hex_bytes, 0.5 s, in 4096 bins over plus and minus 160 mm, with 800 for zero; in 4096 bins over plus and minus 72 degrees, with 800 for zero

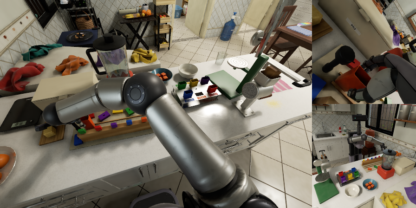R -325 480 303, 0 100 0, -22 1 97, 44, tips 13 11 104, 20 67 105, 6 68 106, -8 34 55. Base. Head -16 50. Camera 563, 0 77 64, 100 0 0

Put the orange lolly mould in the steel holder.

80080080080080080099080084F8008017B380180079E800800800800800800800800800
